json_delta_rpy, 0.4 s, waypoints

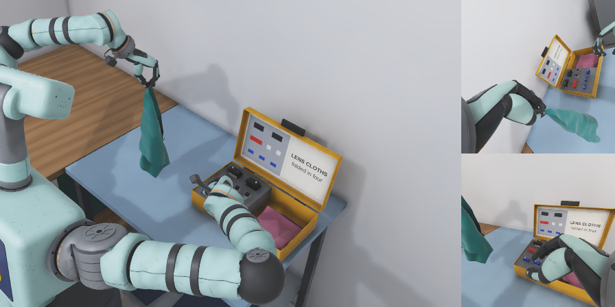R 460 -154 1001, 0 71 -71, 100 0 0, 23, tips 13 26 104, 18 53 105, 3 70 105. L 511 126 1172, 0 0 -100, -86 50 0, 0, tips 11 -39 102, 17 -47 105, 4 -42 103. Base. Camera -219 -754 1910, 60 47 -65, 65 -76 6

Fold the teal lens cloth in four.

{"right": {"position": {"x": 1.0, "y": 5.2, "z": 0.9}, "rotation": {"roll": 0.7, "pitch": -0.6, "yaw": 1.9}, "grip": 0.31, "thumb": {"thumb_x": 0.0, "thumb_y": -5.0, "thumb_z": 0.0}, "index": {"index_x": 0.0, "index_y": 5.0, "index_z": 0.0}, "middle": {"middle_x": 0.0, "middle_y": -11.1, "middle_z": 0.1}}, "left": {"position": {"x": -2.5, "y": 0.0, "z": 0.7}, "rotation": {"roll": 0.0, "pitch": 0.1, "yaw": -1.7}, "thumb": {"thumb_x": 4.1, "thumb_y": -12.0, "thumb_z": -5.5}, "index": {"index_x": -0.4, "index_y": 12.5, "index_z": -5.7}, "middle": {"middle_x": 0.2, "middle_y": 2.3, "middle_z": -1.2}}, "base": {"forward": 0.0, "left": 0.1, "turn_left": 0.0}}
